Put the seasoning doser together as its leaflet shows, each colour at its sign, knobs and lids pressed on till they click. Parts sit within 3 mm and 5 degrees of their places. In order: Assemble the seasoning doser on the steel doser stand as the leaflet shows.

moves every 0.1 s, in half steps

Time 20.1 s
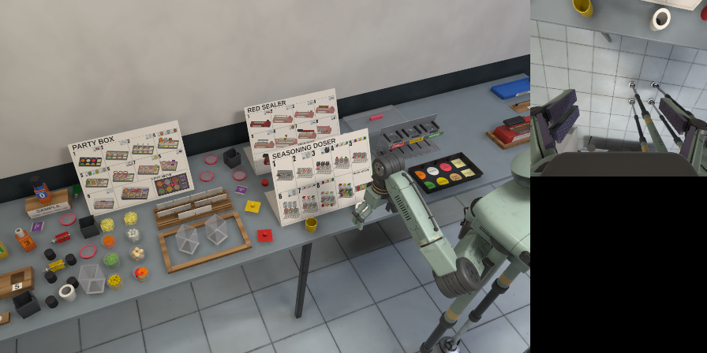C547 R591776469500600500587500549120e633757401

hold
R500496500
R500484500e500484500
R500466500e500466500
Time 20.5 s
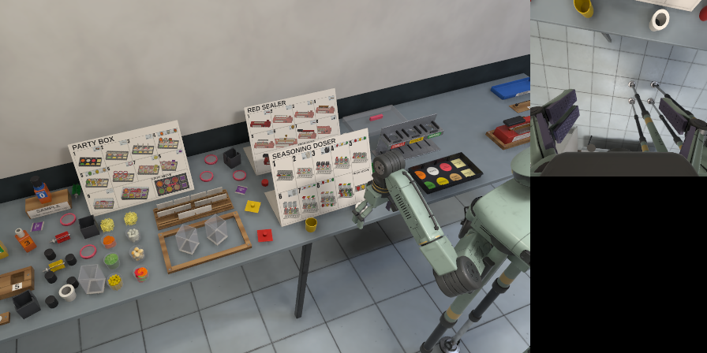C547 R591773469500600500587500549120e633755401

R500452500e500454500
R500446500e500450503
R500452500e499454502
R500454500e499456502
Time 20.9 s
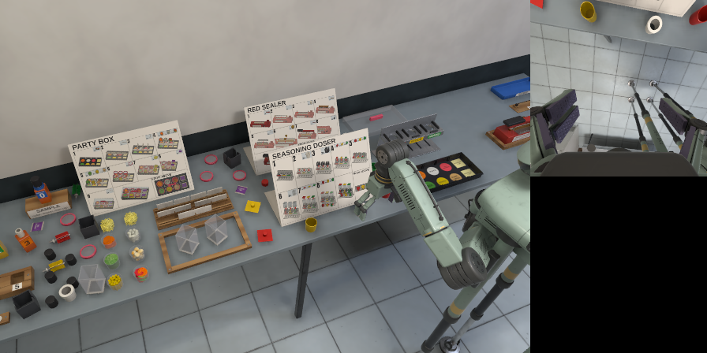C547 R591763469500600500587500549120e633746402

R500456500e500458500
R500460500e500460500
R500464500e501462498
R500470500e500464497
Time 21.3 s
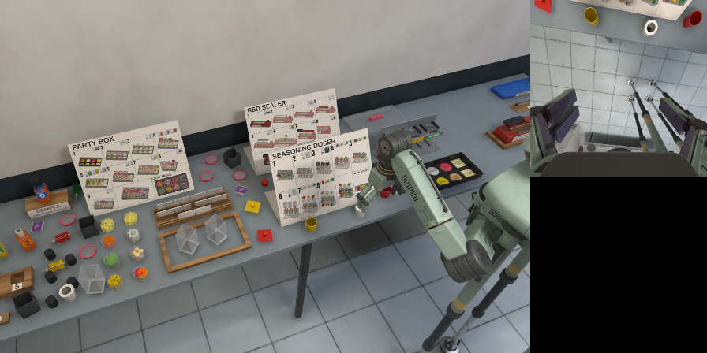C547 R591754469500600500587500549120e633737402

R500484500e501476496
hold
hold
hold
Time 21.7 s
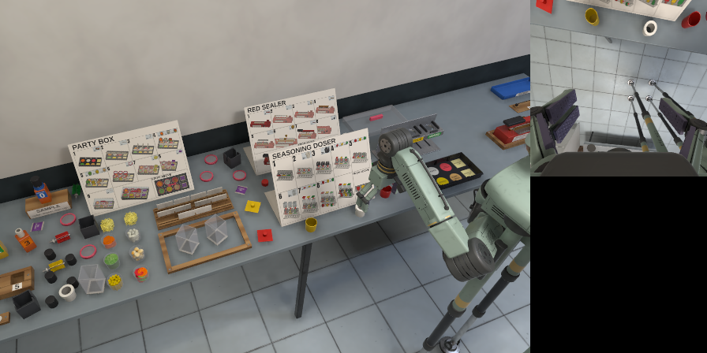C547 R591753469500600500587500549120e633734401

hold
R494508516500502500460
R486518538498504499460
R477532561498506499460
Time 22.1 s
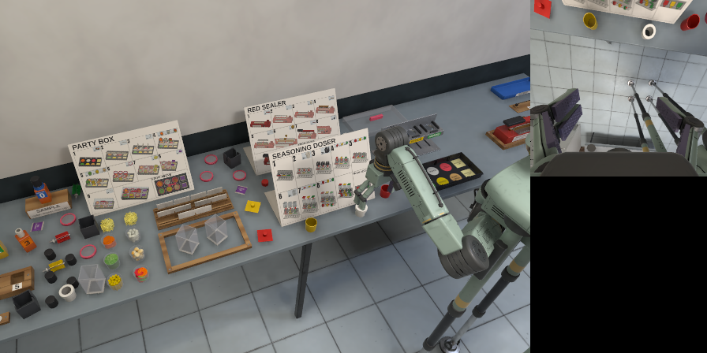C547 R589755474501600499588499547110e631734403

R468540578497508500460e449502551
R466544586496510499460e447498560
R466546589496512499467e446500567
R466548589497510500500e447508568
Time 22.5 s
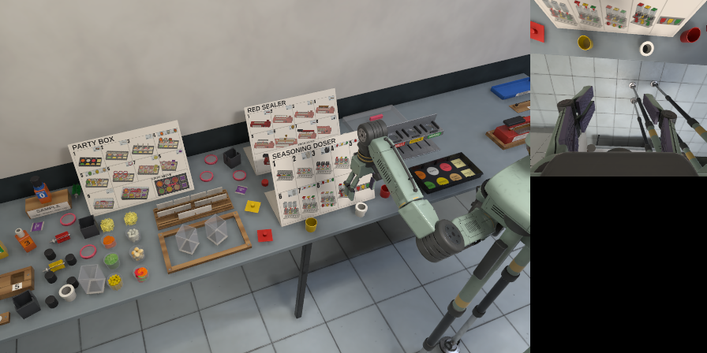C547 R581765492502600496592499540074e619734416

R464546588499510502500e450512571
R463546589498510499500e452512578
R464546588498510499500e457514579
R468542581499510502500e463514574
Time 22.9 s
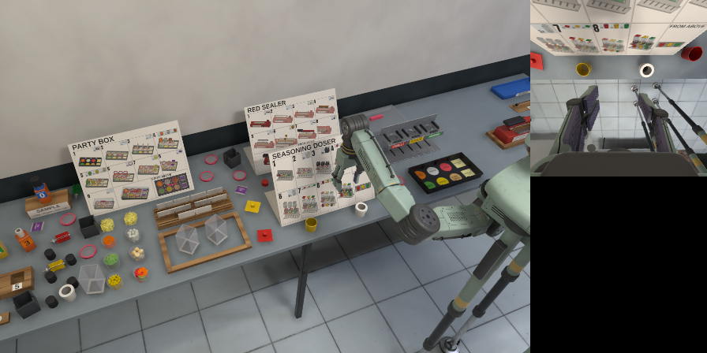C547 R574775510503600494594499534064e608737432

R474536570499508502500
R480526551499506502500
R487516531
R493508515
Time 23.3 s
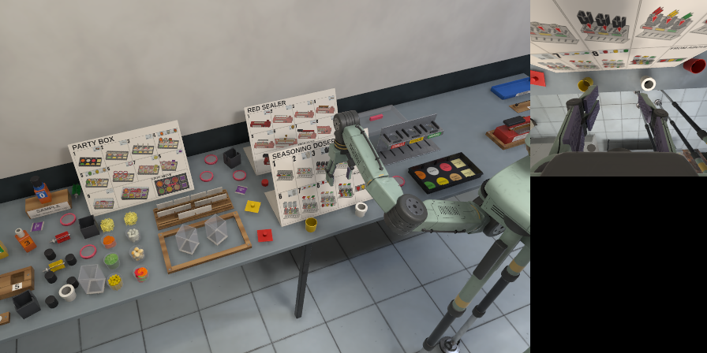C547 R570780520503600493595500530064e603739443

hold
hold
hold
R517512499
R536528494502500501500
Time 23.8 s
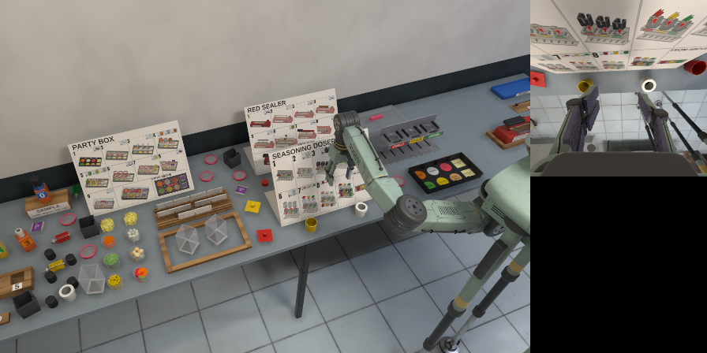C547 R571781520502600493595500530064e603740443

R557546491504498501500e507516458
R573558491506496502500e509520452
R582568491507494501500e509528452
R579572491507494501500e508532457
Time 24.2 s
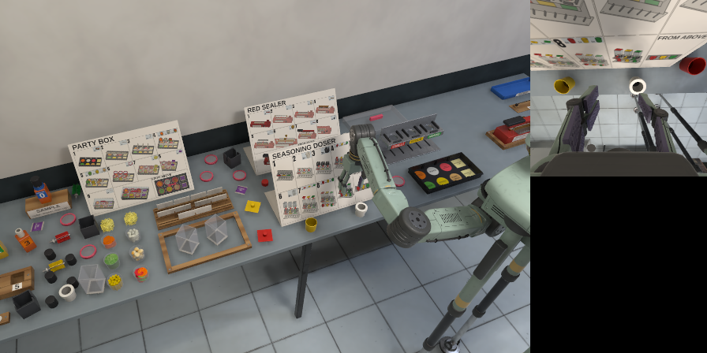C547 R585793518500600497594501533064e605744433

R570570492506496500500e506532465
R555564494506498500500e504532474
R537552497e501526483
R514534499
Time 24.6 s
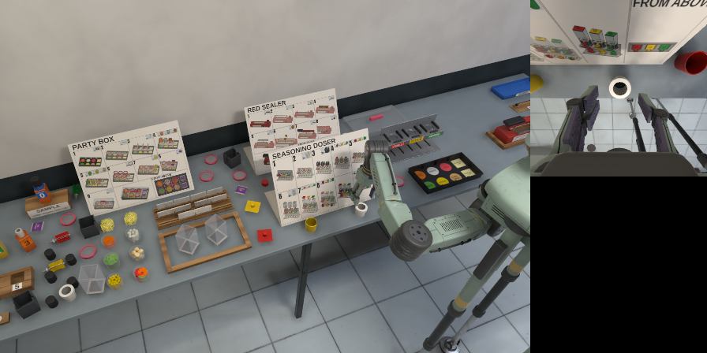C547 R597806517499600500594500535064e606751427

R504518501
R502506501500500500500
hold
hold
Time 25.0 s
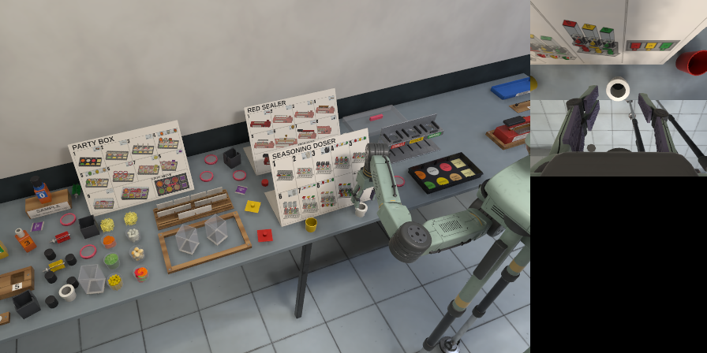C547 R598808517500600500594500535064e606752427

hold
R497520497
R497538497
R498540499
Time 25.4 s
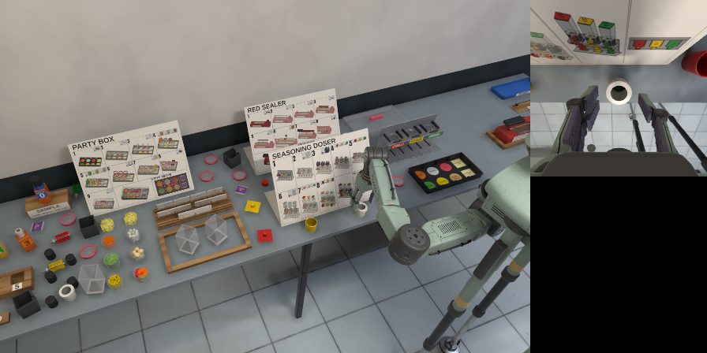C547 R597813517500600500594500535064e605754427

R500532500
R500518500
hold
hold
R500498500500500500480
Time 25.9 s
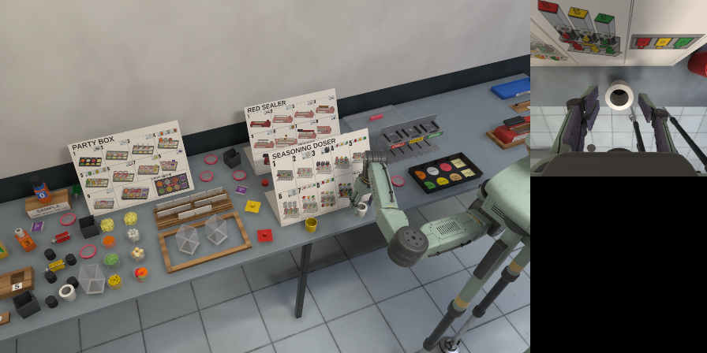C547 R597817517500600500594500535064e605756427

hold
hold
hold
hold
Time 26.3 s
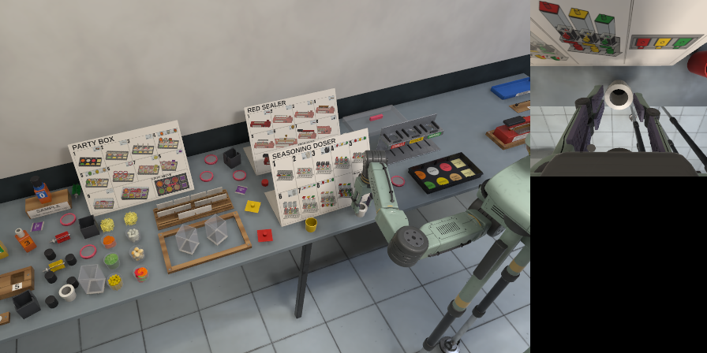C547 R597816517500600500594500535046e605756427

hold
R500498500
R500486500
R500472500e503480503
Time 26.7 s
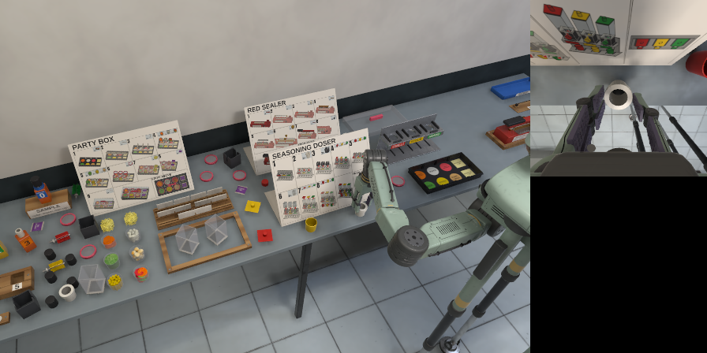C547 R597815517500600500594500535046e605756427

R500458500e504474501
R500454500e504476501
R500462500e503482503
R500476500e502488501
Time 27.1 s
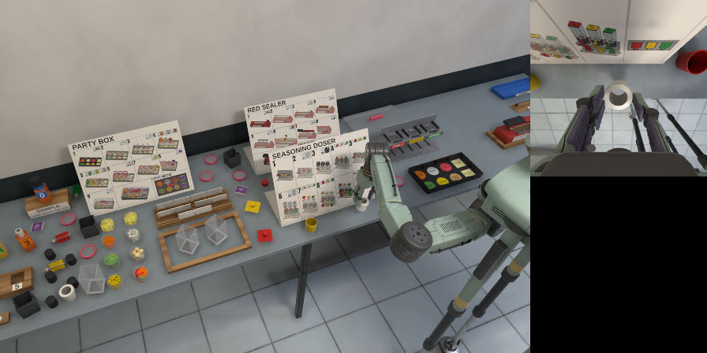C547 R597806517499600500594500535046e606751427

R500488500
hold
hold
hold
R514488514
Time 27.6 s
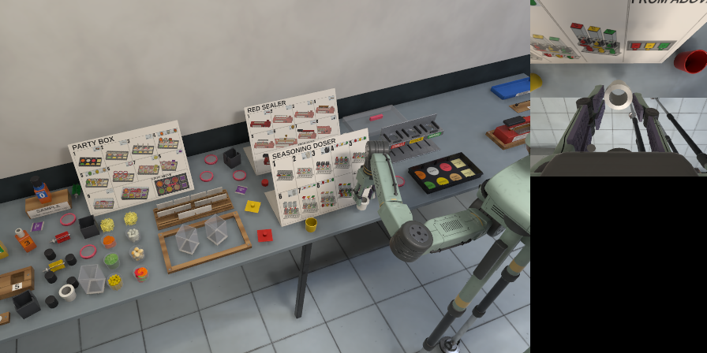C547 R597805517500600500594500535046e606750427

R532478530
R555470552498500499500e486472551
R570470565e483466569
R581470574e484464584
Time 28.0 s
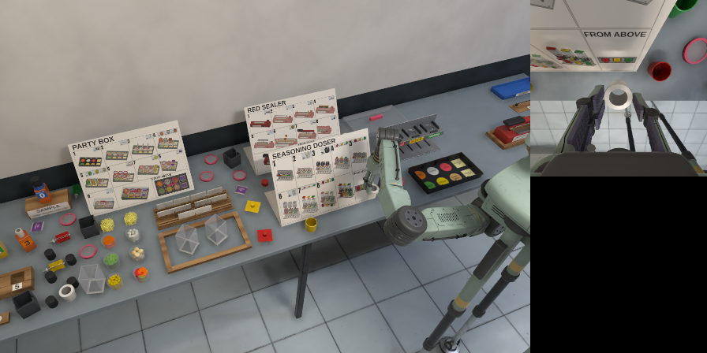C547 R609799529500600500594500535046e603745437

R583472576e487468586
R581474577e490472592
R579474577e496472594
R580474579e504470598
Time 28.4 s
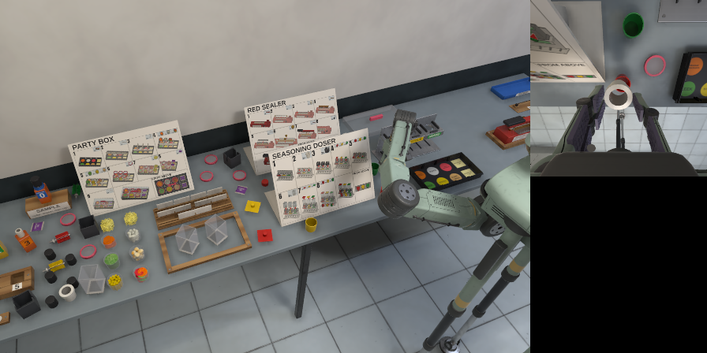C547 R626793546500600499594500535046e601738457

R580474579e501492603
R580474579e503508610
R579476580
R576478580
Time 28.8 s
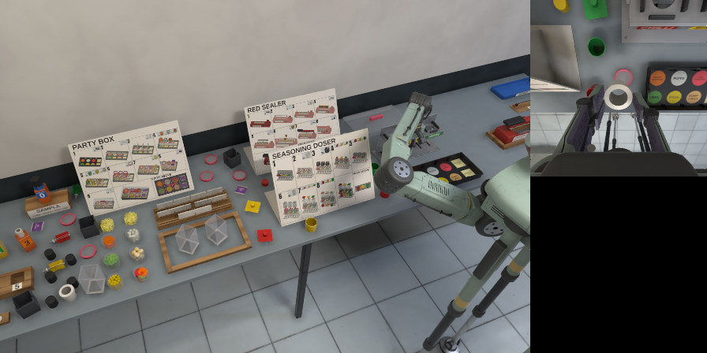C547 R643788563500600499594500535046e602737480

R576476581
R577478582e542480596
R578480585e550480595
R574484586503500500500e551492594
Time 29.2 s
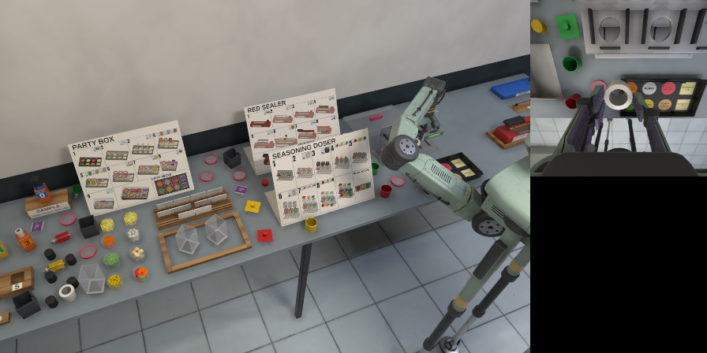C547 R659783581500600499594500535046e611733502

R572484588e552518599
R569488588e559522597
R571490589e570514591
R571492592e579504583
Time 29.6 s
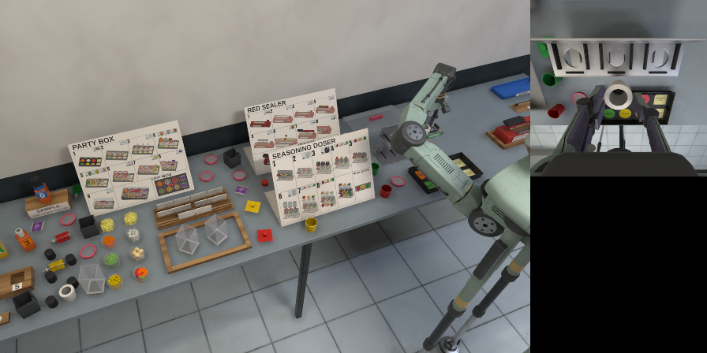C547 R674781600500600499594500535046e624736523

R568498590503498500500e584504577
R562506587e583508569
R556512576
R538518554
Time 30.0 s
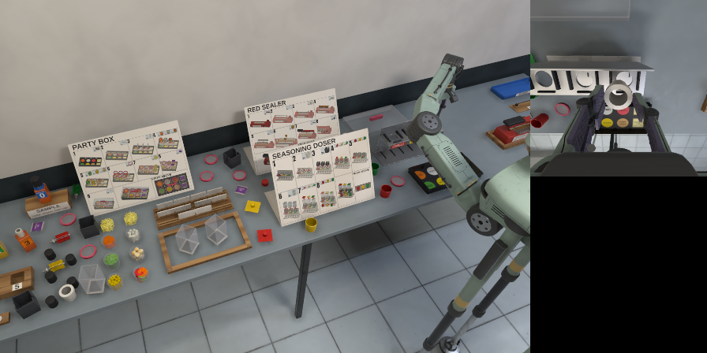C547 R686782617501600499593500536046e641738539

R516522527
R502516510
hold
hold
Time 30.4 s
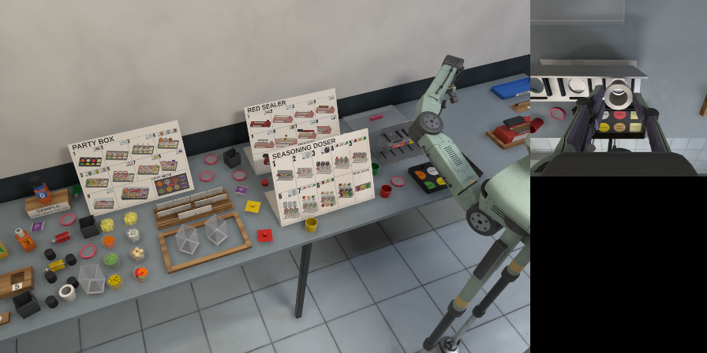C547 R688785619500600500593500536046e644740542

hold
hold
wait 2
R500512500499500502490
R502524501500500503490
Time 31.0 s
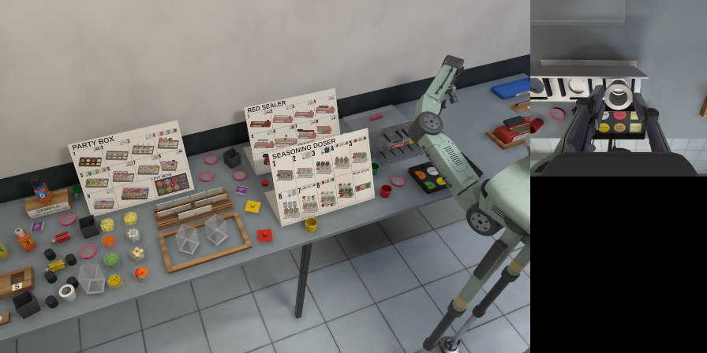C547 R687785619500600500593500536046e644740542

R502530501500500503490
R500530500500500500500
R500528500
R500528500e494510500
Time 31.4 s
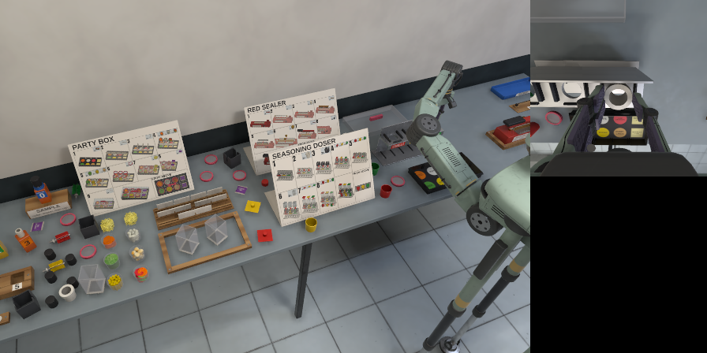C547 R688792620499600500593500536045e643743542

R500524500e496504499
R500520500
R500510500
R500504500
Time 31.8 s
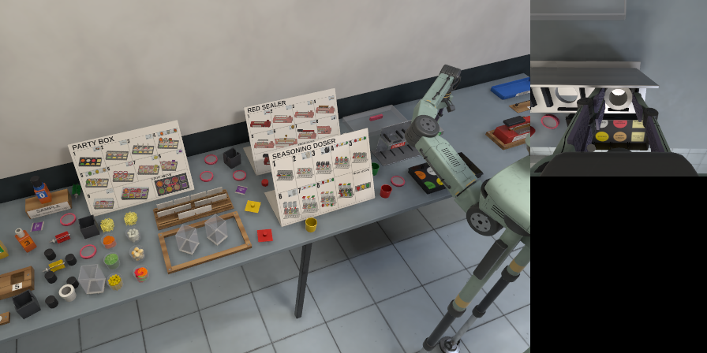C547 R688796620499600500593500536045e642744542

R500500500
hold
hold
R500500500500500500513
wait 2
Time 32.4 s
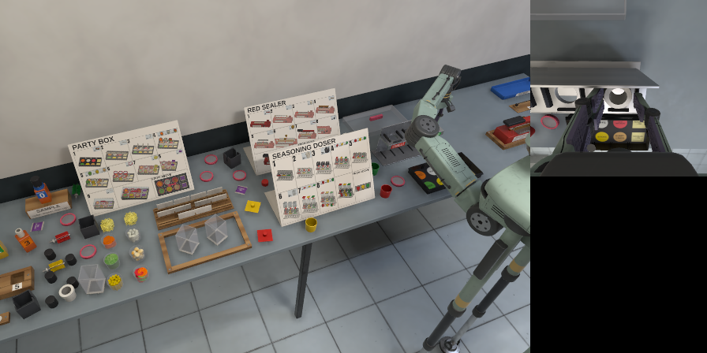C547 R688796620499600500593500536052e642744542

hold
hold
hold
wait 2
R498478499500500500506
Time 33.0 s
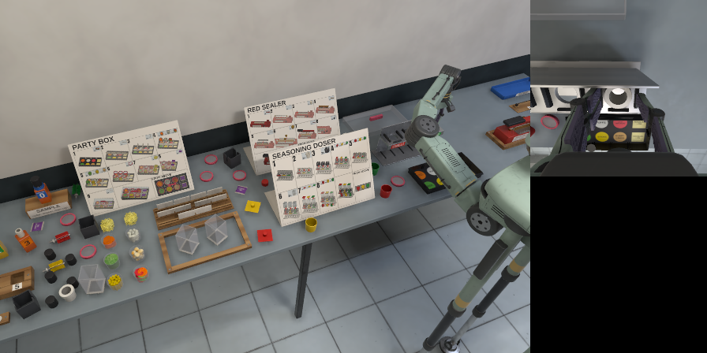C547 R687796620499600500593501536058e642744542

R494456498498498499500
R478442489494490498500
R456442481488480495500
R440452475482472493500e484480481
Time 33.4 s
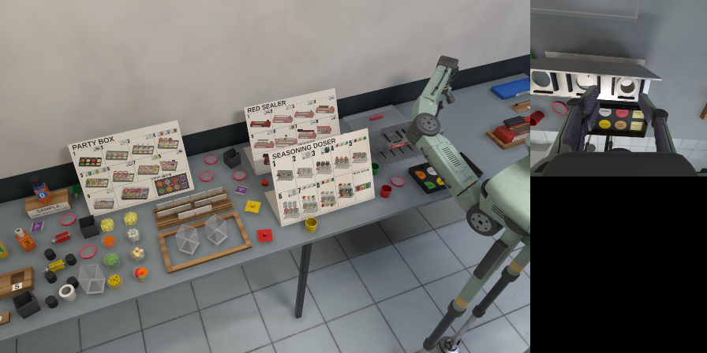C547 R681784617502600495589500545064e642741540

R431464470479468490500e477488481
R431476470481468489500e470498480
R428480470482466487500e464502477
R431486470483466486500e463506476
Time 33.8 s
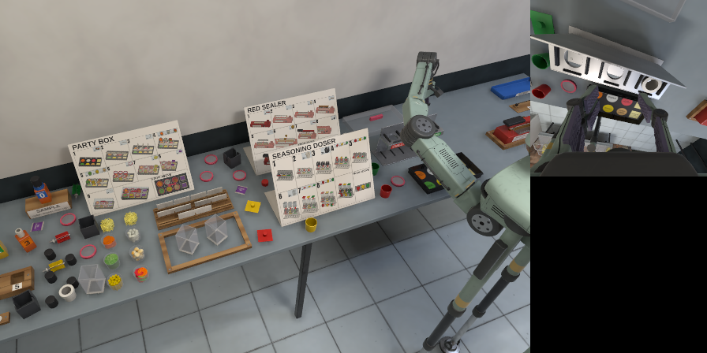C547 R667779610514598484576500565064e636739536

R431488470483468486500e464508477
R430490472483468486500
R430490472485468484500
R430494472487466484500
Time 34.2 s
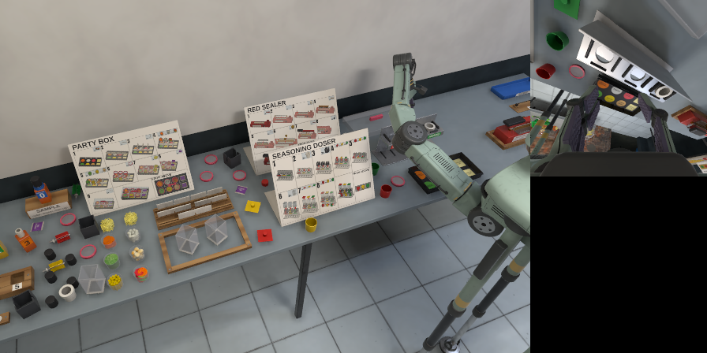C547 R652776604530593479558500581064e628741530

R432494471489468482500
R434494473489470482500e465508467
R441496476490474484500e471508473
R457496482493480489500
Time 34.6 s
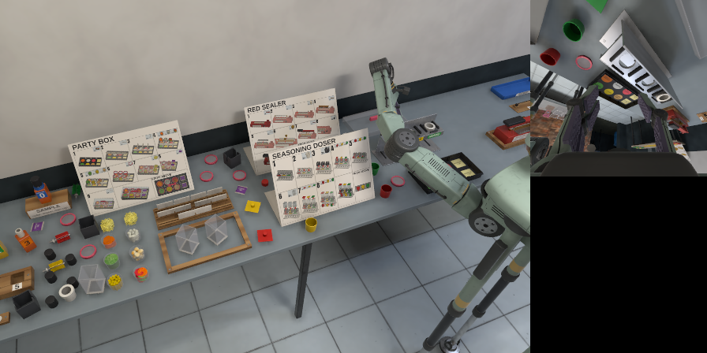C547 R639775598545587481539500592064e620744523

R475498489497488495500
R488500495497494497500
R497500497498498499500
hold
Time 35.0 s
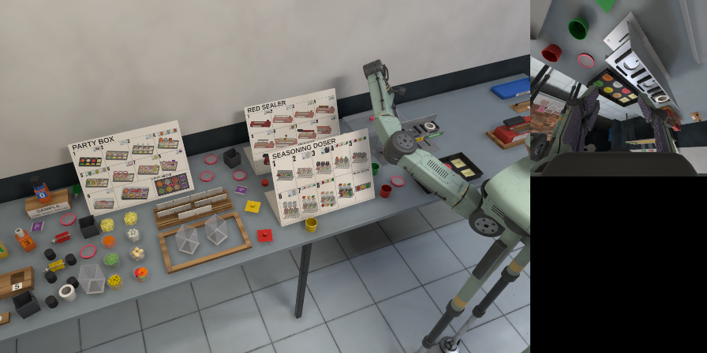C547 R637775597548586481536500593064e618745521

hold
hold
B502503499
B506508497
R499502502 B510515495
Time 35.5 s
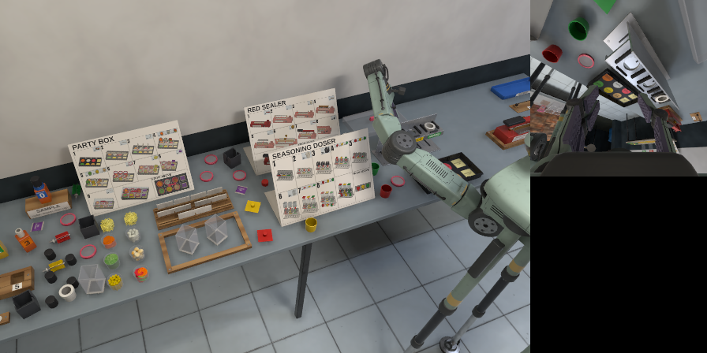C547 R636775597548586481536500593064e617745522

B514521493
B518526491
B521530489
B524535487
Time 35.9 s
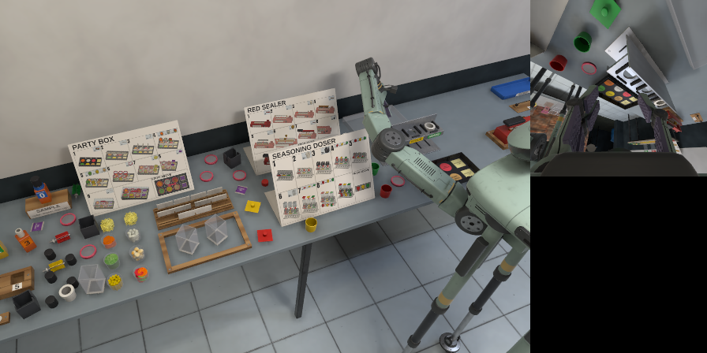C547 R628775600547586480538500592064e607745526

B527538486
B529541485
B529542485
B529542485
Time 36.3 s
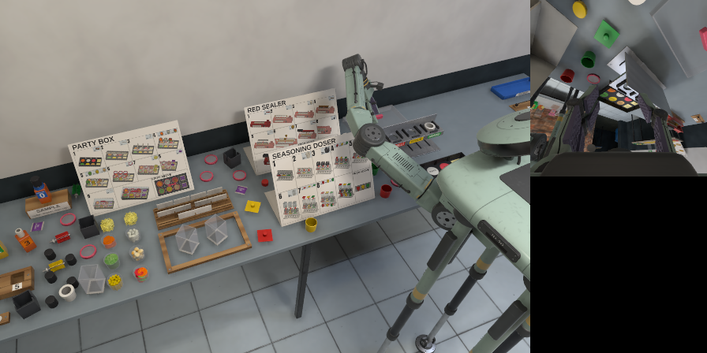C547 R615775606546586478542501591064e591745532

B529542485
B529541485
B527538486
B525535487
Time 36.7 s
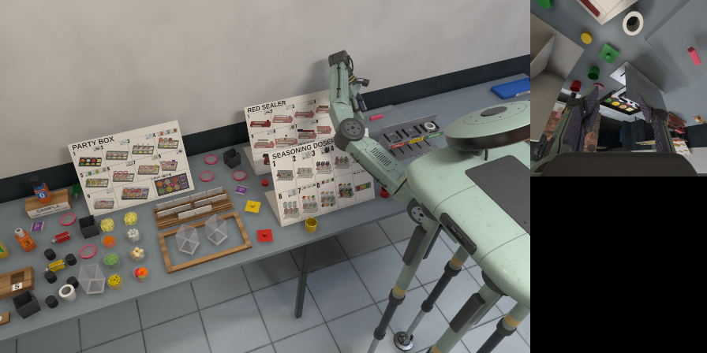C547 R602775613546586476546500589064e575745540

B523532488
B519528490
B516523492
B512517494
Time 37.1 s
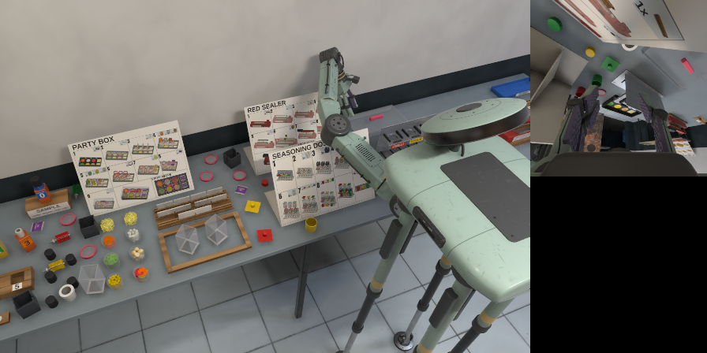C547 R594775617545586474549500587064e564745546

B508512496
hold
hold
hold
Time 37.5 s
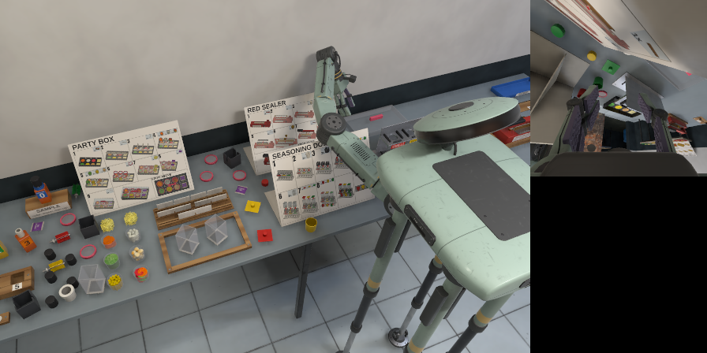C547 R592775618545586474549500587064e561745547

hold
hold
hold
hold
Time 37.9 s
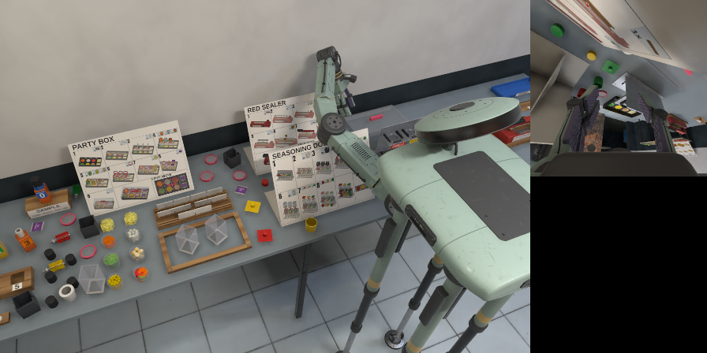C547 R592775618544586474549500587064e562745547

R502502501500492500500
R504506500500484500500
R507508500500476500500
R508510502502468501500
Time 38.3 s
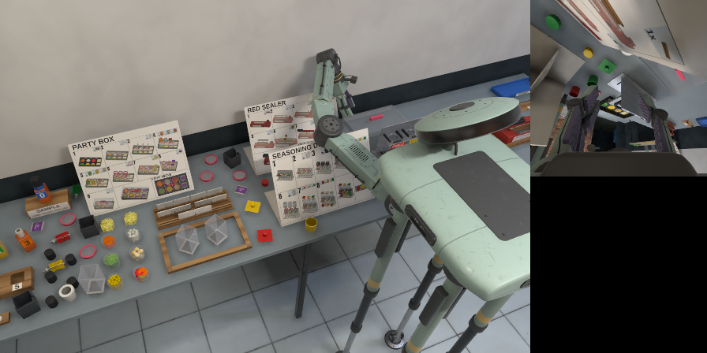C547 R593777619547586480538501593064e558746544

R510512504502464501500
R511512502502462501500
R512514503501464503500e472496466
R512518503501464503500e475492468
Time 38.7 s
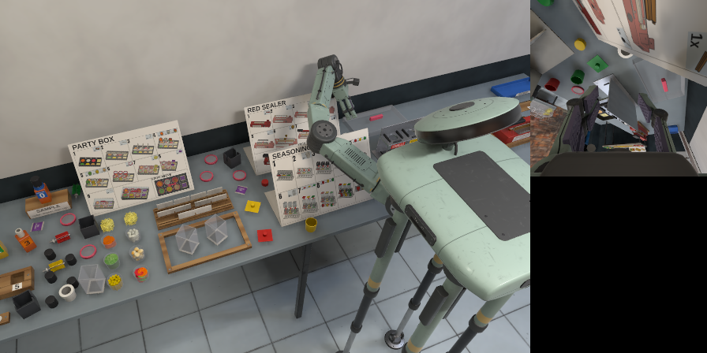C547 R595780619549587494512500599064e552746537

R514524504500464500500e477496469
R516532505502466501500
R519546507500472504500
R521556508500478507500
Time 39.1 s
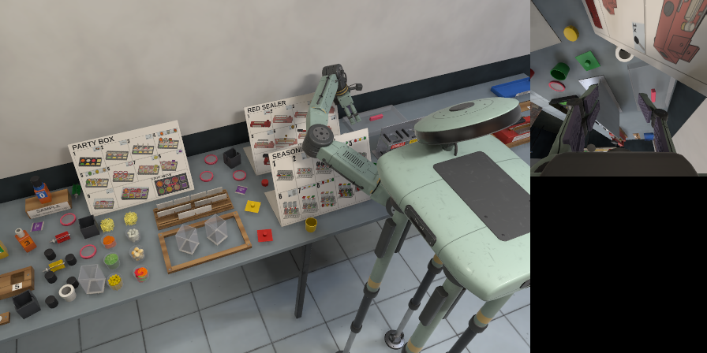C547 R599788621547588505488501599064e548746531

R515558509498482515500
R506554509497484524500e514478508
R499544509496484530500
R493534507494486532500
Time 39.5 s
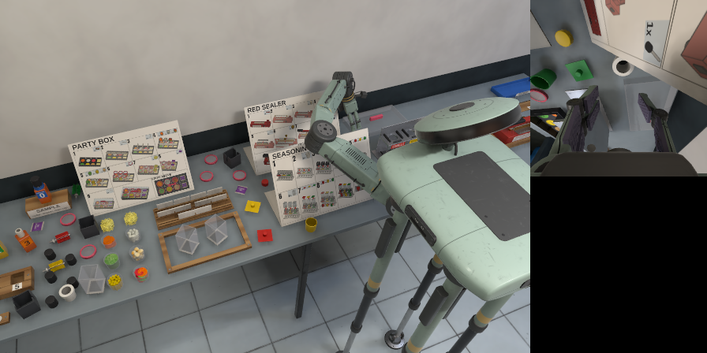C547 R600798623530595507476500597064e550743533

R489530507493486534500
R489526507492486532500e532482529
R490528505491488530500e528498531
R490532505493490526500e526504530
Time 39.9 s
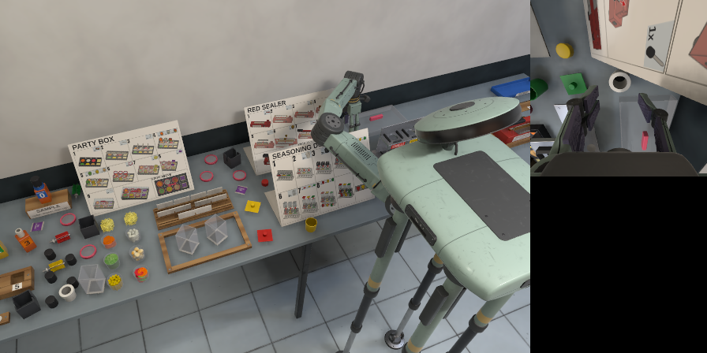C547 R598805624507600502468501595064e556739539

R492532502496492518500
R496524502498496511500
R497514501
R500506500499500502500
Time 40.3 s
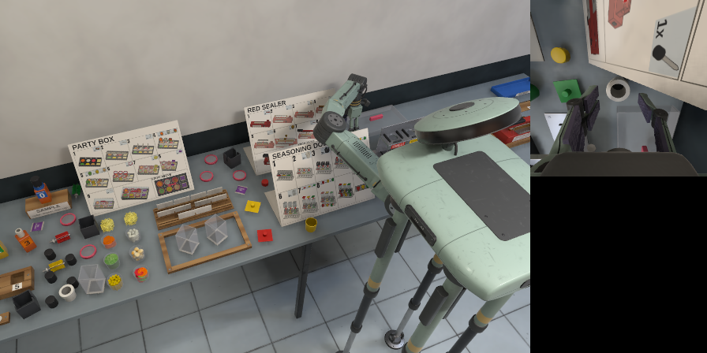C547 R597809624500600500465500594064e559740542

hold
hold
hold
R501518498
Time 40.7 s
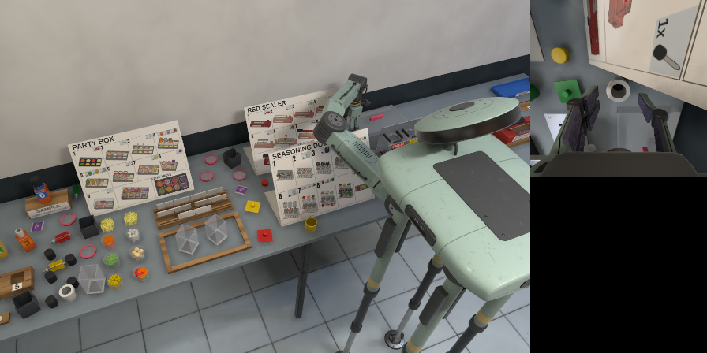C547 R597809624500600500465500594064e559740542

R503536499
R501540498
R501530498
R500516500
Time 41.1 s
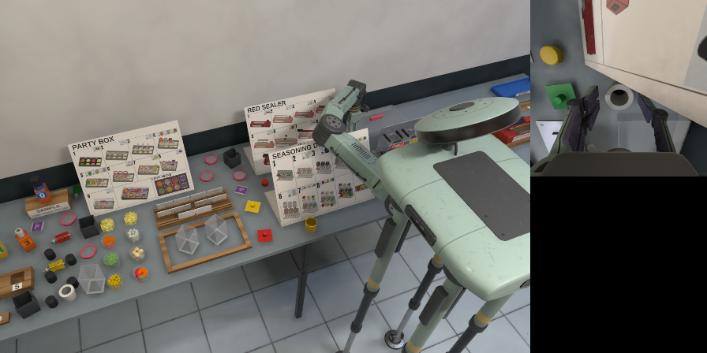C547 R597817624500600500465500594064e558744543

hold
hold
R500500500500500500480
hold
hold
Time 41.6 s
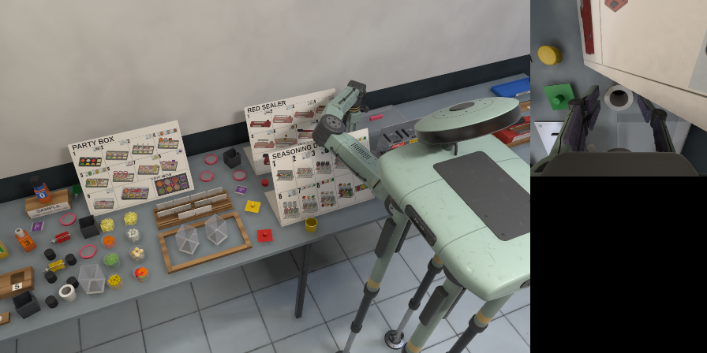C547 R597817624500600500465500594059e558744543

hold
hold
hold
R500498500
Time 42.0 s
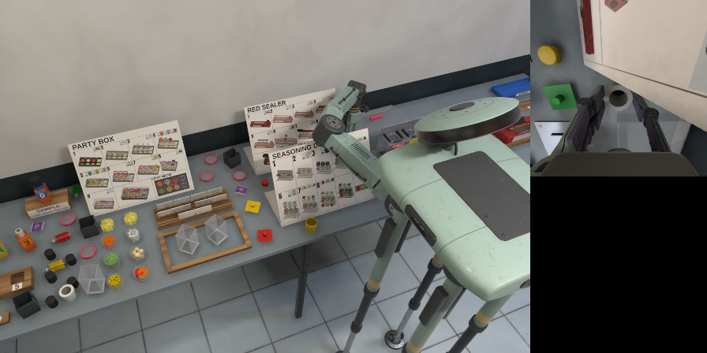C547 R597817624500600500465500594046e558744543

R500486500e502488497
R500470500e503480495
R500456500e505478496
R501452498e504476493
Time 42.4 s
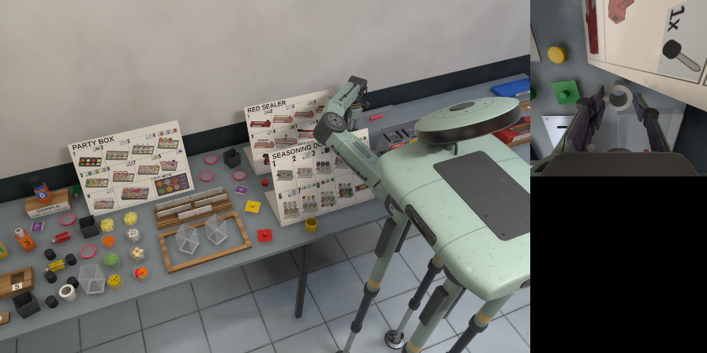C547 R597810624500600500465500594046e559741543

R500464500
R500476500
R500488500
hold
